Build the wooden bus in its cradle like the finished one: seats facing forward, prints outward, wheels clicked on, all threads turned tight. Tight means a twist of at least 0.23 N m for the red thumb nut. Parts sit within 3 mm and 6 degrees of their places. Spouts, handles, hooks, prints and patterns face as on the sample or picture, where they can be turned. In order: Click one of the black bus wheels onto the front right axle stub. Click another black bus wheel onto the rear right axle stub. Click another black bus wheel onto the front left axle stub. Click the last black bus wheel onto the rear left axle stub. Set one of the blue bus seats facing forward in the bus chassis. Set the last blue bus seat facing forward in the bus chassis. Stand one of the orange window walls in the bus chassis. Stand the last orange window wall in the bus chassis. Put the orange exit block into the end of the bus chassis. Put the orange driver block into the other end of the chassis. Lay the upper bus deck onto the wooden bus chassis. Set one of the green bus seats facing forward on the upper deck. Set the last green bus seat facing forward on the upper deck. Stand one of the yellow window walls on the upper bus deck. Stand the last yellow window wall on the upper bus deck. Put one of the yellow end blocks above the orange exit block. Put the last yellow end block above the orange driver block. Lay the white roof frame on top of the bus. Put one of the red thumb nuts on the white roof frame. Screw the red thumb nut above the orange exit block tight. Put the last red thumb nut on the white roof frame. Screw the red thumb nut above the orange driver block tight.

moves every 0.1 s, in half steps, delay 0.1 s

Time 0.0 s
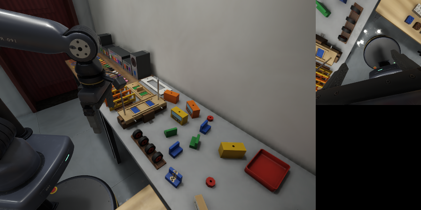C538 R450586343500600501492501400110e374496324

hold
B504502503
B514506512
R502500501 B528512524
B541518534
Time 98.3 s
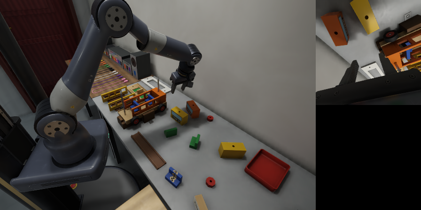C538 R521614425486594532409500458053e462519372

R591542471500520500500
R577548476501518498500
R550544485501514498500
R525536490501510498500
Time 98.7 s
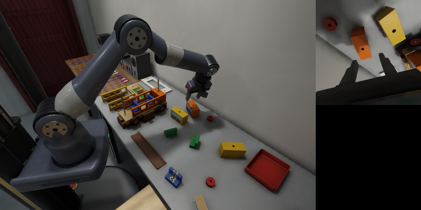C538 R540624419490594534404500471053e475530371

R508520495
hold
hold
hold
R498510499500502500500
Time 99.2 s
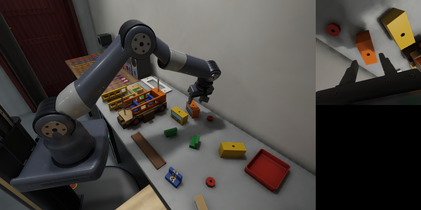C538 R542628419491593534403501474053e478534371

R498524499
R498536499
R498540499
R498536499
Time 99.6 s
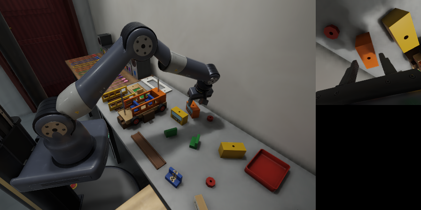C538 R542632419492593534403500475053e479536372

R498526499
R498512499
R498504499
R498498499
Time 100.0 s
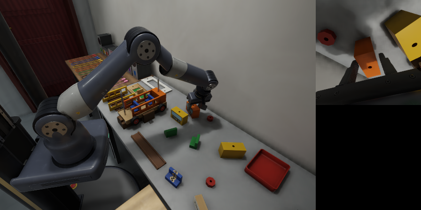C538 R542639419491594534403500475053e481539372

R498498499498500499477
hold
hold
hold
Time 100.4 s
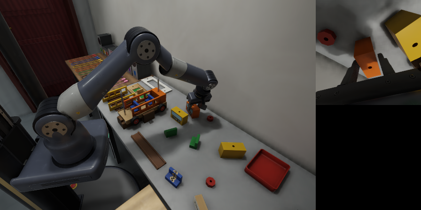C538 R542639419492594534403501475044e481539373

hold
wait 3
R499478497
R495458497500498500500
R482436495500496500500
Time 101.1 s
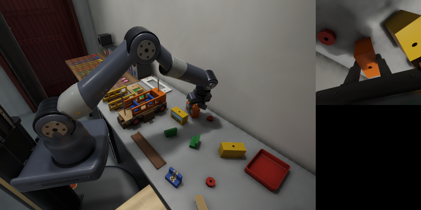C538 R542638419492594534403500475039e481538372

R463422490500492500500
R446416488500490500500
R433420485500490500500
R424426484500490500500
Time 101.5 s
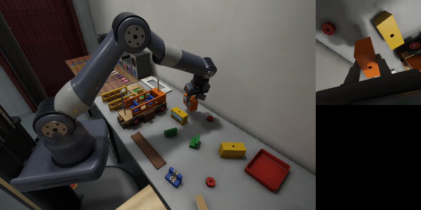C538 R535622417491594533405501470039e472527370

R419428481500490500500
R415432480500490500500
R412434481501490503500
R412438481501488503500
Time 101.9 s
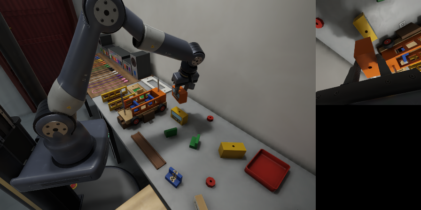C538 R518607414489594532407502463039e457513365

R412442481500488500500
R409444479500490500500
R406446479500490500500
R406448479499490502500
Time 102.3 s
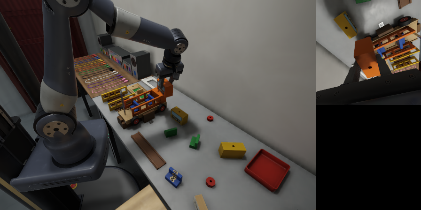C538 R499595410486594531410502456039e439503359

R406452479499490502500
R404454478500490500500
R403460477502490501500
R400466478501490503500
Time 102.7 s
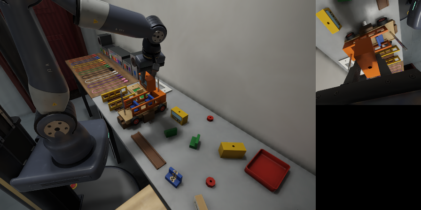C538 R476584405484594530414502449039e415496348

R402474479499490502500
R409488482500490500500
R420506484502490501500
R450522489501494503500
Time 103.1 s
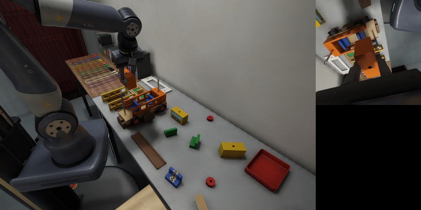C538 R457580401482594528418502443039e403497340

R476528494501496503500
R492518497
R498506499
hold
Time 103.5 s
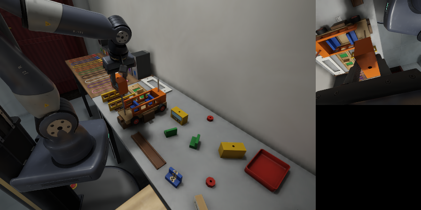C538 R450585400480594528420501440039e400497338

hold
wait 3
R503500499
hold
hold
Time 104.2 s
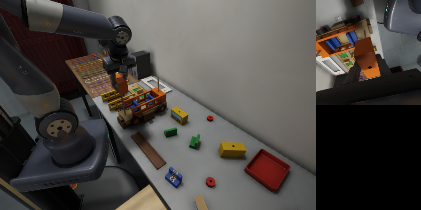C538 R450585400480594528420501440039e400497338

hold
R498500499
R500504500
R501508498
R501508498
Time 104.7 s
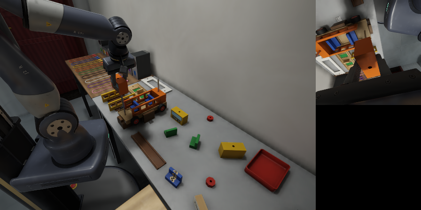C538 R450586400480594528420501440039e400497338

R499508497
R498508499
R500508500
R501508498
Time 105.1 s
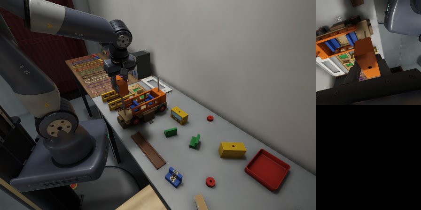C538 R450588400480594528420501440039e401497339

R501508498
R501508498
R500508500
R498508499
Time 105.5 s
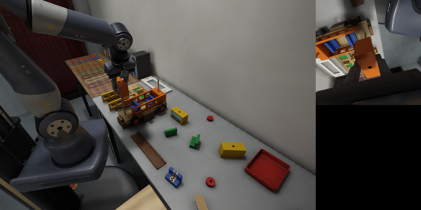C538 R450590400480594528420501440039e402497339

R499506497
hold
R501500498
hold
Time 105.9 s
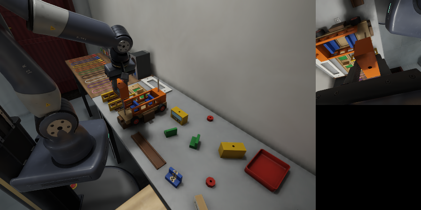C538 R450592400480594528420501440039e403497340

hold
R500508500
R498520499
R498532499
R499538497
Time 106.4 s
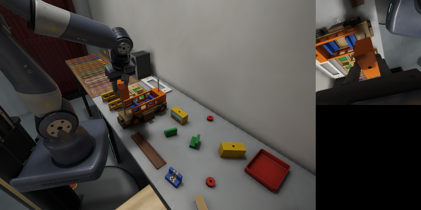C538 R450594400480594528420501440039e404496341

R499548497
R499552497
R499548497
R499542497
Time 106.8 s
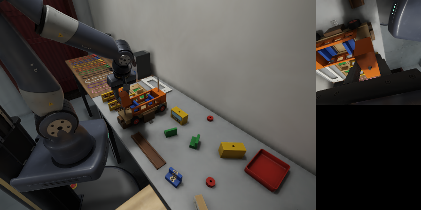C538 R450604400480594528420501440039e410496345

R499536497
R499534497
R498538499
R500542500
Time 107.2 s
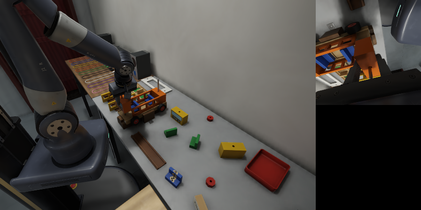C538 R450614400480594528420501441039e418497351

R501542498
R501538498
R501528498
R500518500
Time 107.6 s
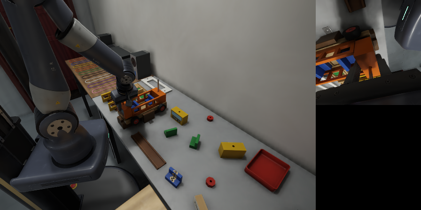C538 R450622400480594528420501440039e424498355

R500508500
R501502498
hold
hold
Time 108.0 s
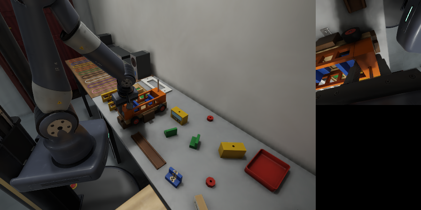C538 R451625400480594528420501440039e426499357

R498500499500500500514
hold
hold
hold
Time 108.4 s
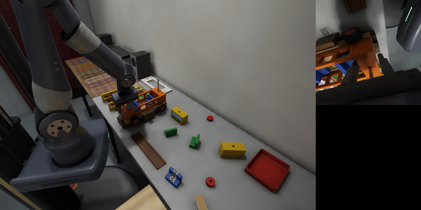C538 R451625400480594528420501441052e426499357

R501496498
R501476498
R500450500
R498424499
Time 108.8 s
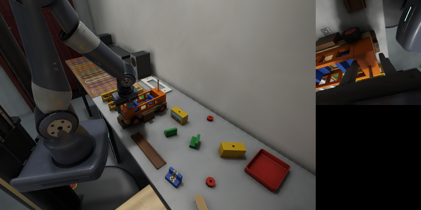C538 R451623400480594528420501441053e425498356

R501406498500498500475
R501408498499492497500
R501412503500486493500
R501414513499476490500
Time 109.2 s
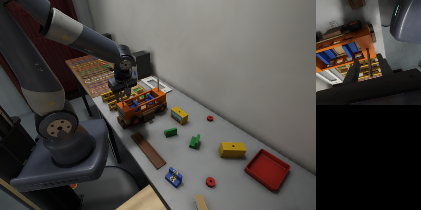C538 R451603400481594527422502437035e407496343

R504414524500468488500
R508424543500464488500
R510438561499462487500
R514462578499464487500
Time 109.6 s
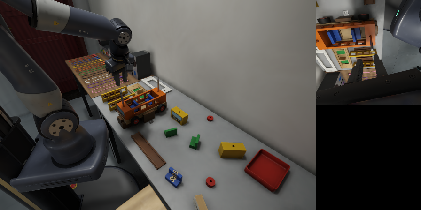C538 R451585407484596523440509421028e406496341

R514486588500464488500
R515506591500464488500
R513520590500464488500
R513532587499464490500
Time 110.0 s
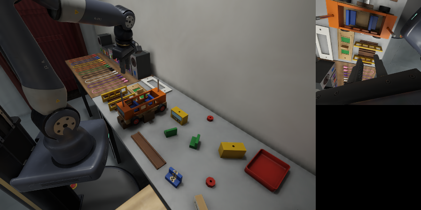C538 R454583426487598518464512407028e416497354

R513540583498464489500
R514546578499464490500
R511550574499464490500
R511556571498464492500
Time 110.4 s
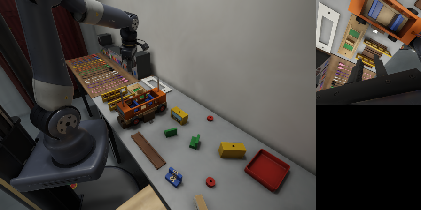C538 R457591442490599513489512401028e423500368

R510562569497462491500
R511566564497462491500
R511570557498464492500
R509574551497464493500
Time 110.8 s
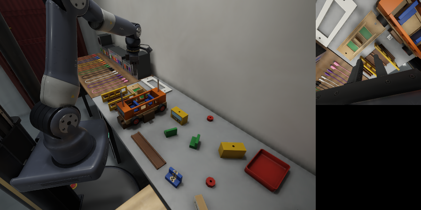C538 R459606459494600508521509403028e431511389

R508578546495464492500
R507580538494464494500
R506578528496466495500
R504566517498472496500
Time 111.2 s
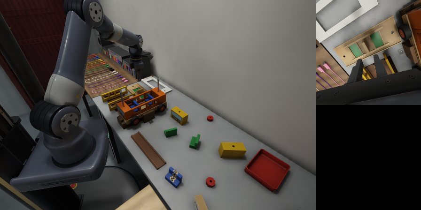C538 R461621468497600503544504410028e434520400

R501548506498480496500
R500526500499490497500
hold
hold
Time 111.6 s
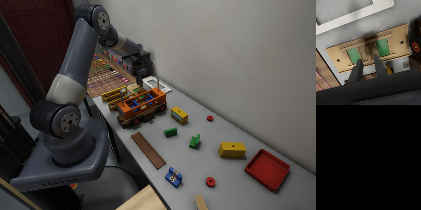C538 R462633471500600501558501418028e435526407

hold
R499498497500500500500
R499500497
R500510500
R500524500
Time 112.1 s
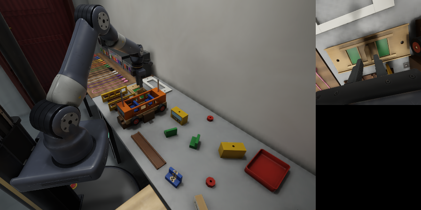C538 R462633471500600501558501418028e435526407

R498538499
R498546496
R499540497
R501528498
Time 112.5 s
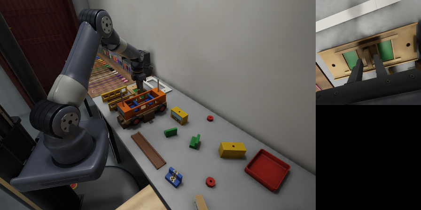C538 R462643471500600501558501418028e437531410

R499514497
hold
hold
R500498500500500500472
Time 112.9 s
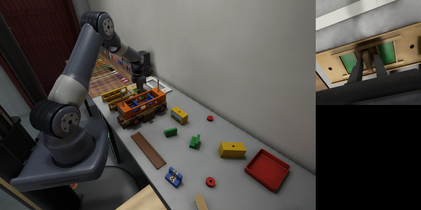C538 R462645471500600501557501418028e437532411

hold
hold
hold
hold
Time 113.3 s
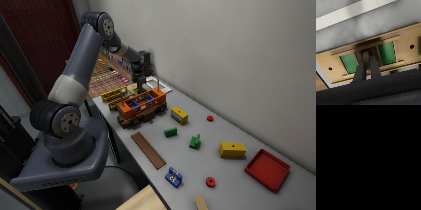C538 R462645471500600501557501418012e437532411

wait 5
R499496497
hold
hold
R498498499
hold
hold
R496494502
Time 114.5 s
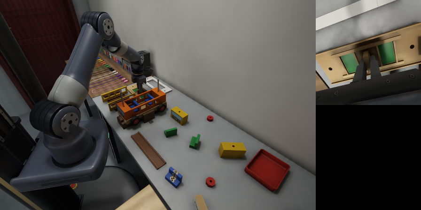C538 R461645471500600501557501418011e437532411

R493492507
R490490512
R486486517
R486476515
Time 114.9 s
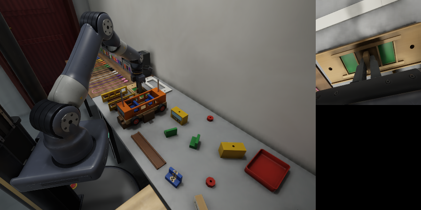C538 R460643473500600501557501418011e436532412

R488464511
R495448504
R498438499
R499426497500502500500
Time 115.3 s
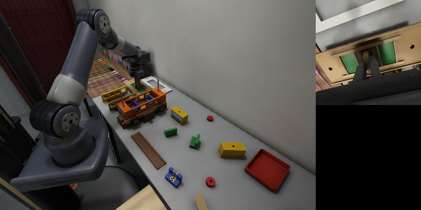C538 R458635475500600501558501418011e434530410

R499422497500506500500
R501424496500516500500
R502430489500528500500
R503432481500534500500
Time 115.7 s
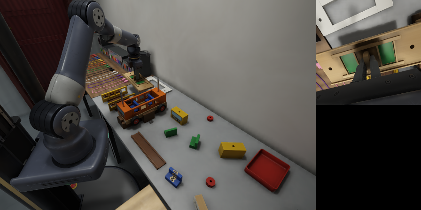C538 R458619475500600501550501413011e432523405

R506430473500536500500
R506430466502538501500
R507434459502540501500
R509440453500538500500
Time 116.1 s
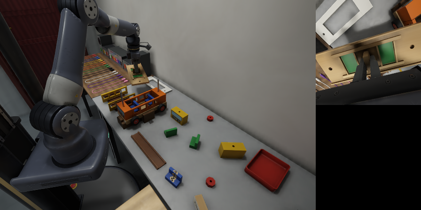C538 R459604469499600502524502403011e430516397

R511444450500538500500
R512448446500538500500
R512450441500538500500
R513454437500538500500
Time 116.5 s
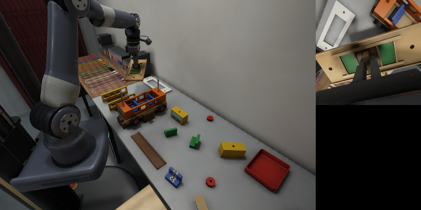C538 R462593458499600502495502400011e428509386

R513460437500538500500
R514464435499538502500
R515468433499538502500
R515472429500538500500
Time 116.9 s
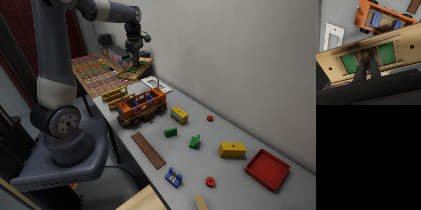C538 R465584442499600502463501407011e425502371

R515480426498538499500
R516488424498538499500
R516498427500538500500
R516514432500538500500
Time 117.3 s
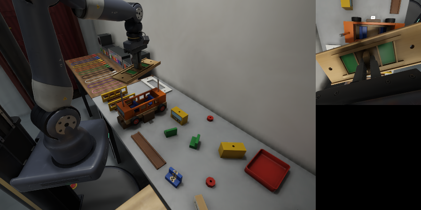C538 R468582428500600502441501419011e422499363

R513528439499536502500
R507538459499530502500
R504536479500524500500
R501522491500514500500
